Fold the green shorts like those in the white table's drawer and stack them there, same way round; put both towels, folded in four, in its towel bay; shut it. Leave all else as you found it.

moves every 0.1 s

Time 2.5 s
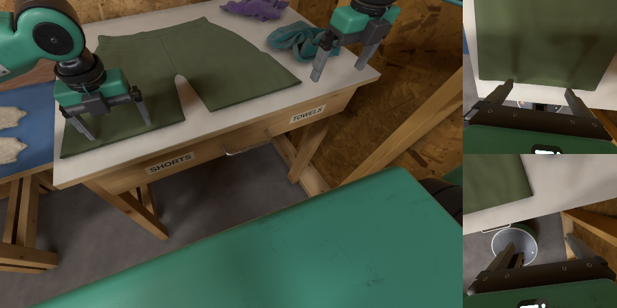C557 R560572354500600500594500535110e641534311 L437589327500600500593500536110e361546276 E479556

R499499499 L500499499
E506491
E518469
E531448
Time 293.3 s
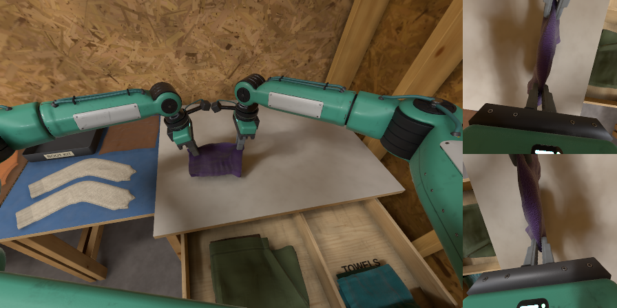C547 R505626378486599497481500598009e588561324 L470625371524597505520500402009e377565320 E507547

R501478499 L500478498
R501486499 L500486498
hold
L500499499
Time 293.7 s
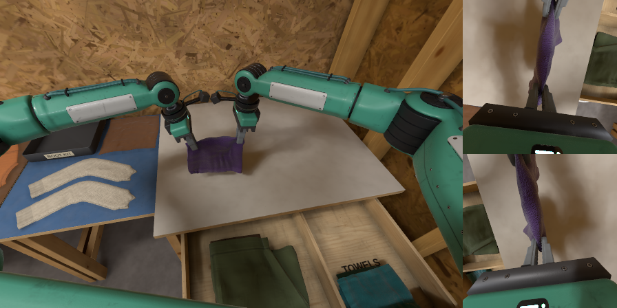C547 R505620378487599497481500598009e588559324 L470620371524597505520500402009e377563320 E507547

hold
R501499499500500500500
hold
hold
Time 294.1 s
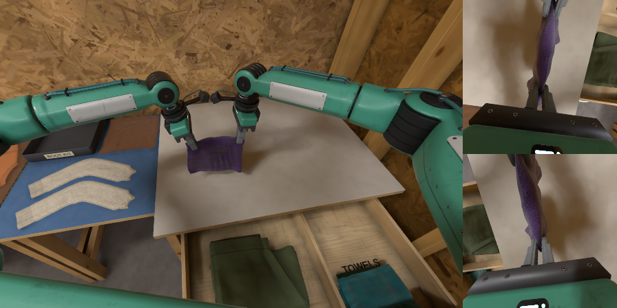C547 R505620378486599497481500598009e588559324 L469620371524597505520500402009e377563320 E507547

hold
hold
hold
B499500497
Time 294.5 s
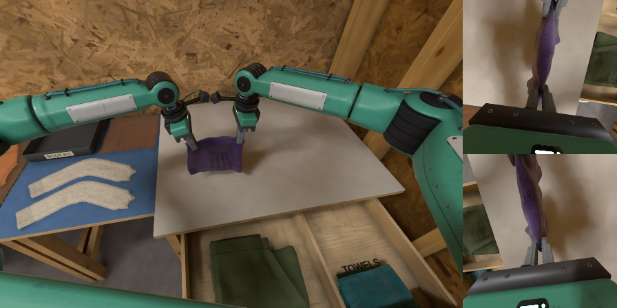C547 R505620378486599497481500598009e588559324 L469620371524597505520500402009e377563320 E507547

B495498487
B490496471
R504498497 B485494456
B481492445
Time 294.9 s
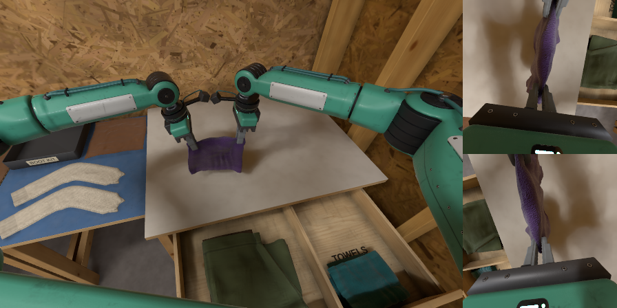C547 R506620378487599497480501598009e589559323 L470620371524597505520500402009e378563319 E507547

B478491438
B476491433
B476491432
B478492438
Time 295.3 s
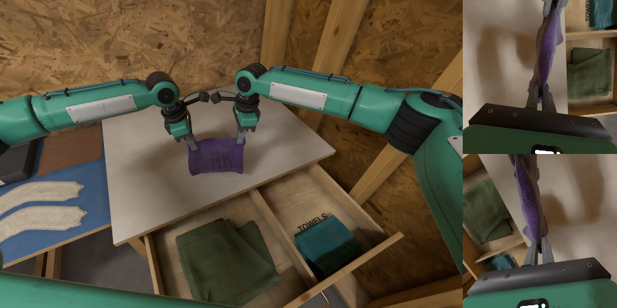C547 R505620378486599497480500598009e588559324 L469620371524597505520500402009e377563320 E507547

B481493447
B485494457
B490496471
B496499487
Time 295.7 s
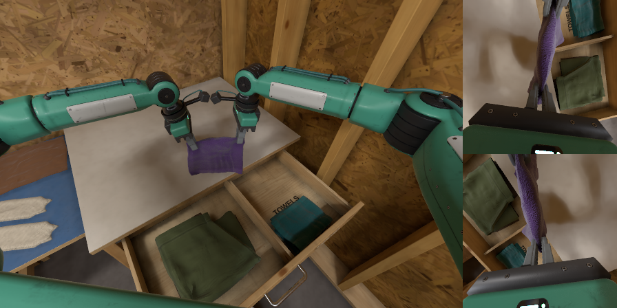C547 R505620379486599497480500598009e587559325 L469620371523597505520500402009e376563321 E507547

hold
L498500500
hold
hold
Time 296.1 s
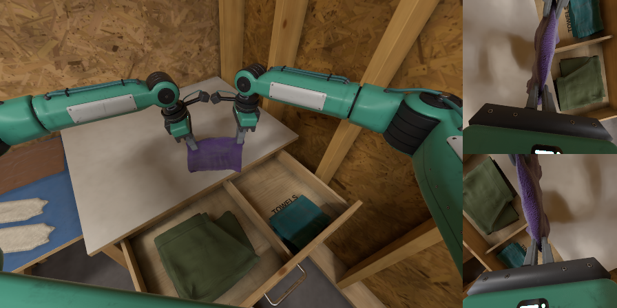C547 R505620378487599497480500598009e588559324 L470620371524597505520500402009e377563320 E507547

hold
hold
hold
L500499499500500500500 E499500
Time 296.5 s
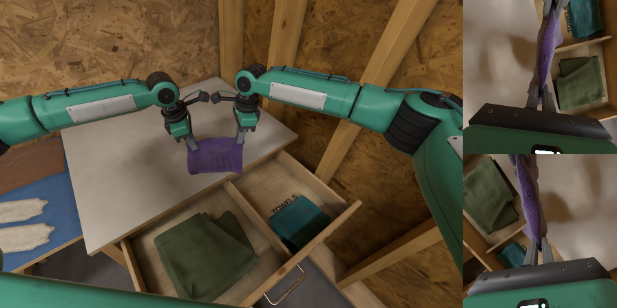C547 R505620378486599497480500598009e588559324 L469620371524597505520500402009e377563320 E507547

E486506
E461519
E437531
E430535
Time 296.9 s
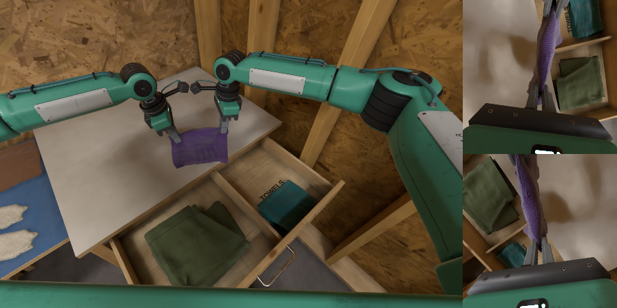C551 R486619379487599495468500595009e575558336 L451618367523597508533500406009e366562304 E499551

L501499499 E446527
hold
hold
hold
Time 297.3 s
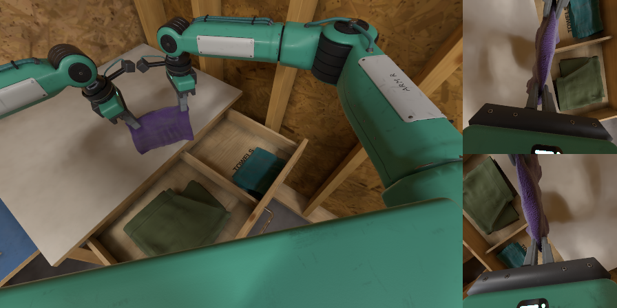C556 R459617375488599493451500587009e555556349 L428617357521597512550500413009e355560280 E489556

hold
hold
hold
hold
